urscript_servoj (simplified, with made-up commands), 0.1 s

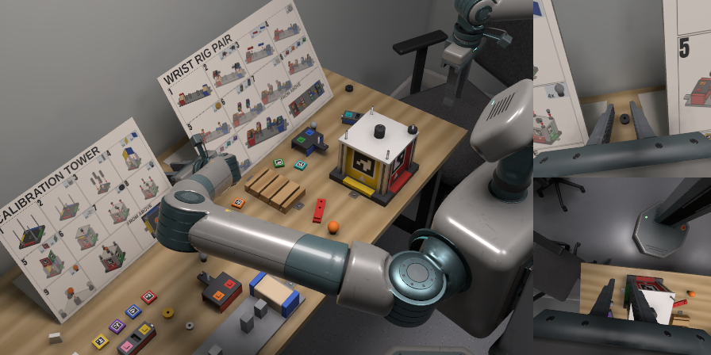R joints 136 68 -106 132 120 -98 58, 382 -340 258, 0 0 -100, -11 99 0, 34. L joints 98 32 -123 94 27 -56 -75, 848 237 59, 83 11 -54, 13 -99 0, 36. Torso joints 607. Base. Camera -248 848 1275, 53 -46 -71, -68 -73 -3
right: servoj([2.3663, 1.1892, -1.8455, 2.3124, 2.0966, -1.7161, 1.0139])
right: rq_move(187)
left: servoj([1.7167, 0.5623, -2.1451, 1.6419, 0.4792, -0.9741, -1.3108])
left: rq_move(183)
set_torso([0.607])
set_base([0.000, 0.000, 0.0000])

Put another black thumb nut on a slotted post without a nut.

left: servoj([1.6691, 0.5522, -2.1433, 1.6152, 0.4348, -0.9676, -1.2854])
set_base([0.000, 0.000, 0.0004])
